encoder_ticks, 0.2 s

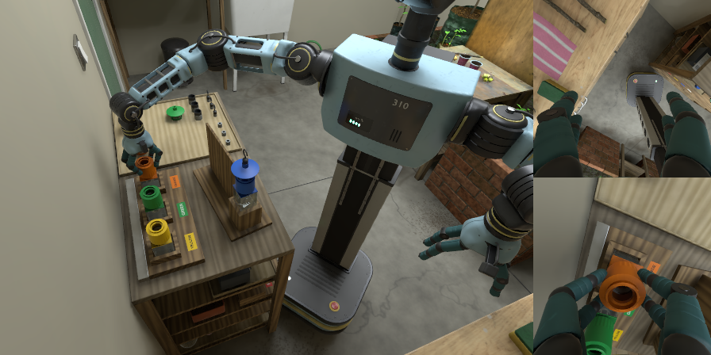R joints 37 85 -53 73 -89 74 1, 392 -601 956, 0 0 -100, -97 25 0, 38, tips 19 -27 130, 19 27 131, -19 28 131, -19 -28 131. L joints 91 80 -72 133 -77 103 -36, 341 277 1153, 0 0 -100, 0 -100 0, 112, tips 19 66 131, 19 -66 131, -19 -66 131, -19 66 131. Torso joints 801. Base. Camera 812 89 1708, -59 -33 -74, -54 84 5
2471,3013,1444,2882,1031,2886,2063,38,19,-27,130,19,27,131,-19,28,131,-19,-28,131,3079,2956,1223,3558,1167,3222,1642,112,19,66,131,19,-66,131,-19,-66,131,-19,66,131,801,0,0,2048

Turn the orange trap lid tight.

2468,3012,1449,2881,1030,2888,2472,23,18,-14,127,19,7,125,-19,6,124,-19,-6,125,3079,2957,1223,3558,1167,3222,1642,112,19,66,131,19,-66,131,-19,-66,131,-19,66,131,801,0,0,2048
